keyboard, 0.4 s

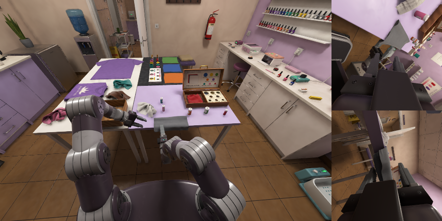R -31 715 511, -17 -20 97, 3 -98 -19, 65. L -160 610 484, 73 66 17, 53 -71 47, 41. Base. Camera 1506, 0 71 71, 100 0 0

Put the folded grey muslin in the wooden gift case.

R> d1 r4 s5 x2
